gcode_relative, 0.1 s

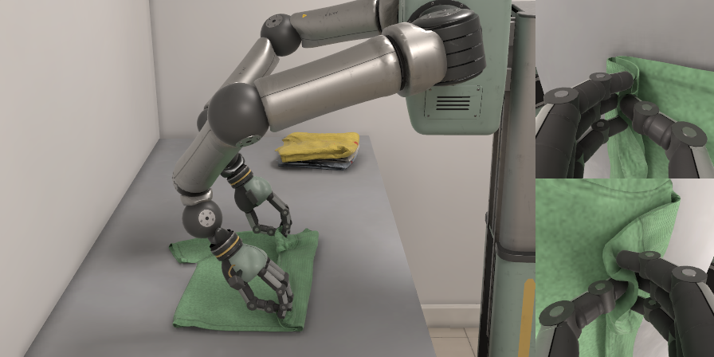R 402 -164 50, -56 1 -83, -81 -21 55, 2, tips 0 -6 142, 23 2 144, 0 13 148, -23 5 145. L 363 176 38, -62 -1 -79, 79 -3 -62, 0, tips 0 5 143, 23 -2 144, 0 -12 148, -23 -2 144. Base. Camera 196 1463 763, 13 -93 -33, -99 -13 -3

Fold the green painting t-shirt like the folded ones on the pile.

T1 G91 G1 X0.4 Y0.0 Z-2.8 A0.1 B0.3 C0.4 S0.0
T2 G91 G1 X0.0 Y0.0 Z-1.6 A0.0 B0.6 C0.0 S0.0
T2 M100 (index) 0.0 1.3 0.0
T2 M100 (ring) 0.0 1.2 0.0
